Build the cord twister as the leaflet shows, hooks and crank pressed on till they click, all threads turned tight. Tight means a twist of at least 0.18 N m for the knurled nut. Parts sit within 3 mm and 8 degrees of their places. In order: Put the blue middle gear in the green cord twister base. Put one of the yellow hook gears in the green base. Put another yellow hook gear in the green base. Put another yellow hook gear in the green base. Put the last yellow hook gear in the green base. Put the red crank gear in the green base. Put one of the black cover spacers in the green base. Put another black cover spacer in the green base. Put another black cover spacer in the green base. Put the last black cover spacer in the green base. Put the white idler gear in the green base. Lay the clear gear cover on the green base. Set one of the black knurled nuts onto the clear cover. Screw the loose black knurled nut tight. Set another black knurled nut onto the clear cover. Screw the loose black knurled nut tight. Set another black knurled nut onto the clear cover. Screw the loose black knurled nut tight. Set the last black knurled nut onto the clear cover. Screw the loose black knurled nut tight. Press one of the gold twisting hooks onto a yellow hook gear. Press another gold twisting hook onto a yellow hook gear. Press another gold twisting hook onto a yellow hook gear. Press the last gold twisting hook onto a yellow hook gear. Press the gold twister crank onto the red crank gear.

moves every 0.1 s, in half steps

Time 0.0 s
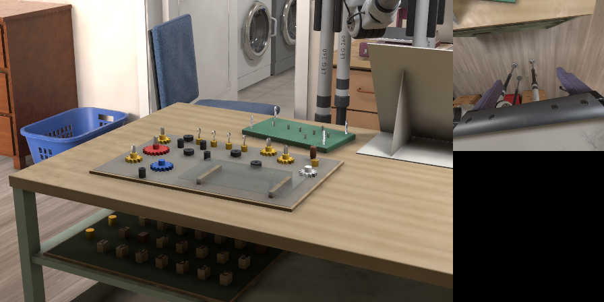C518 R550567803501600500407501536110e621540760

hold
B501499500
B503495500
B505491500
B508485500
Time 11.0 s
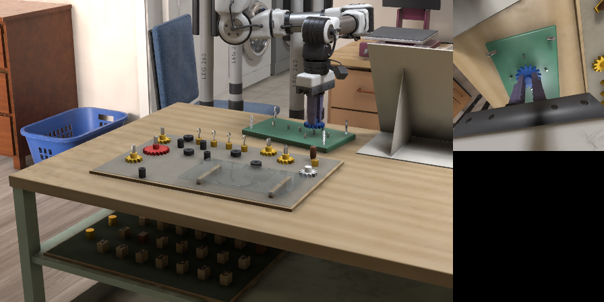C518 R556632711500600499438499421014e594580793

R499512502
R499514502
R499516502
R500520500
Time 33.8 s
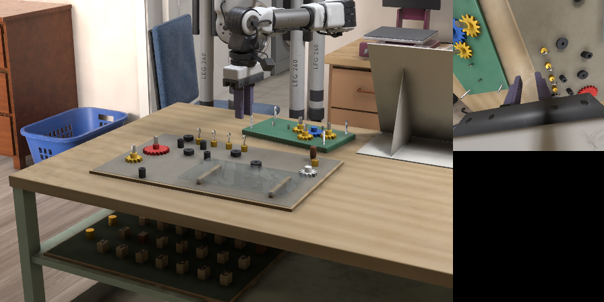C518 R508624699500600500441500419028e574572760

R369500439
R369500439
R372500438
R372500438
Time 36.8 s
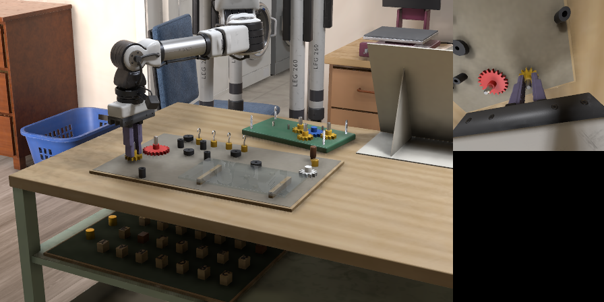C518 R446637670500600500442499419015e513579730

R534420516500496500500
R571426528500494500500
R603450544500494500500
R626476552502494501500
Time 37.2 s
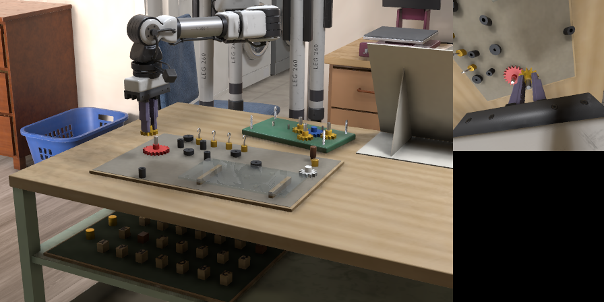C518 R458623675500600499445499417015e527572733

R633490555502492501500
R635500556503492499500
R632502557503492499500e622506561
R632502557503492499500e618506573
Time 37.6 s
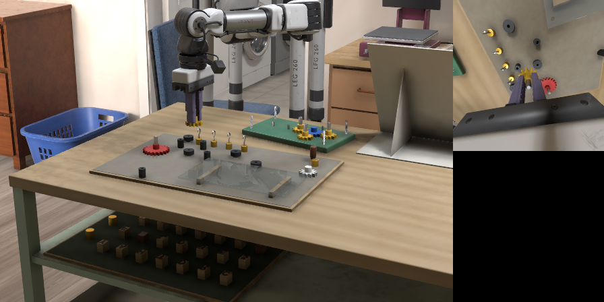C518 R484622686500600499449499414015e554570744

R634502558502492501500e612506581
R635500556500492500500
R635500556500492500500
R635502556503492499500
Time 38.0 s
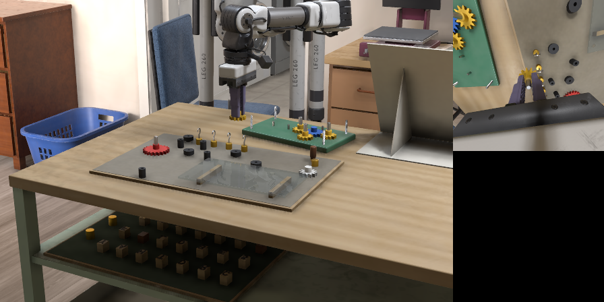C518 R507622696500600499453499412015e575571761

R634502558503492499500
R632502557503492499500
R632500557500492500500
R633502555500492500500
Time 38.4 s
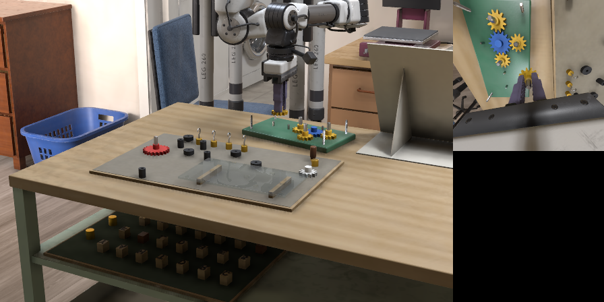C518 R537622709500600499459499409015e589572782

R631508554500494500500
R614526549503494499500
R590540540
R552546522
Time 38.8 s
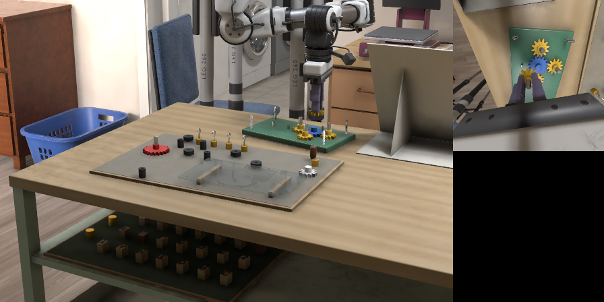C518 R558626718500600500462500407015e596576801

R523538508
R504524502
hold
hold
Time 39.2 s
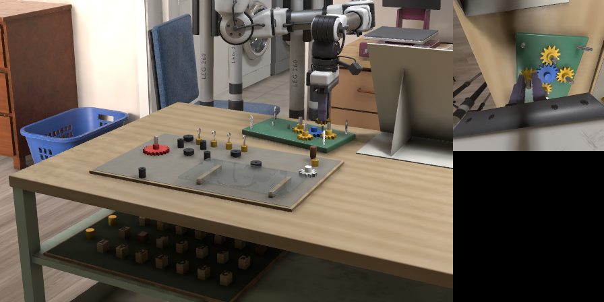C518 R562632720500600500462500407015e597579803

hold
R498504499500504500500
R498510499500506500500
R498514499500506500500
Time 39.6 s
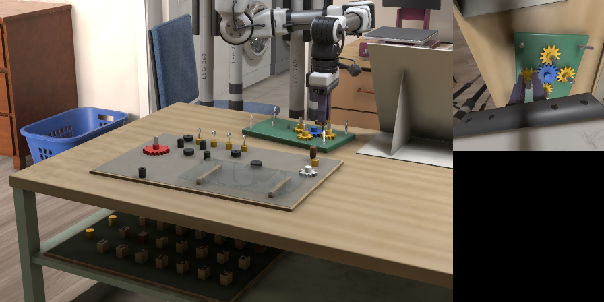C518 R562633720500600500460500408015e597579803

R500516500
R500520500
R500522500
R500514500
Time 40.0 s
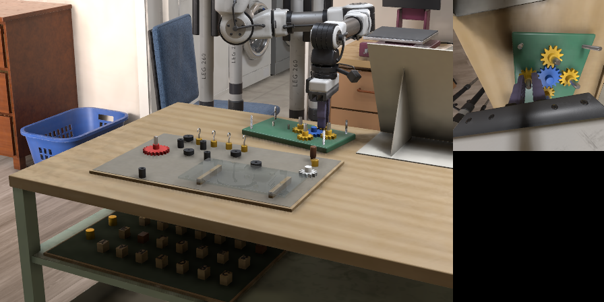C518 R562637720500600500459500409015e597581803

R500506500
hold
hold
R500500500500500500514
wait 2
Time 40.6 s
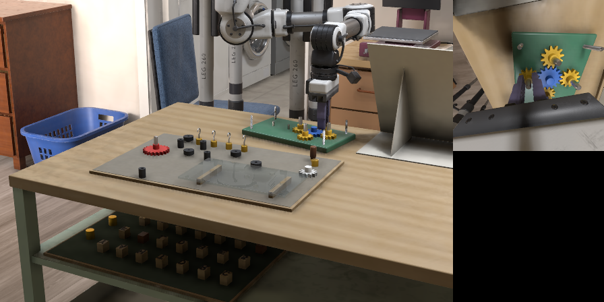C518 R562637720500600500459500409023e597581803

hold
R500492500
R500480500
R496456498
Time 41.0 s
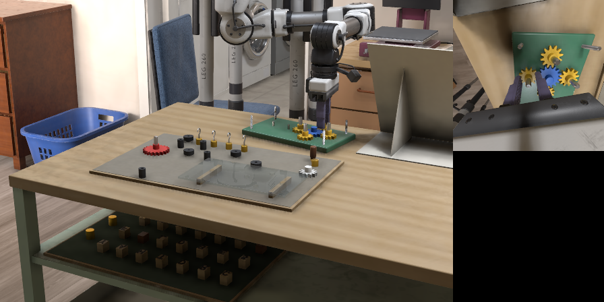C518 R562637720500600500459500409029e597581803

R490428498
R461428489
R416458472500498500500
R378490459
